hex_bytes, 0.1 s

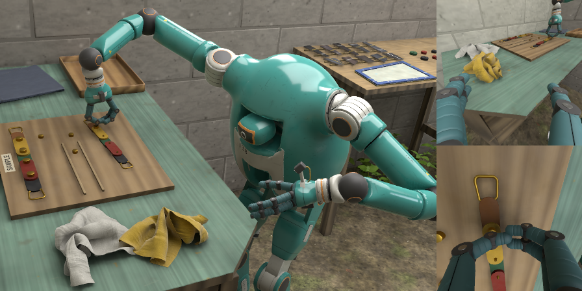R -315 810 1592, 15 98 8, 82 -17 54, 0, tips 0 -5 128, 12 3 129, -12 2 129. L 174 746 1119, -92 33 19, 23 8 97, 126, tips 0 75 145, 12 -74 147, -12 -74 147. Base. Camera 850, 4 48 88, 100 -9 0

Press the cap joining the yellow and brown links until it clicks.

8057F782D800800800FFE80080080080080080080080A80D800800800800800800000800800800800800800800800800800800800
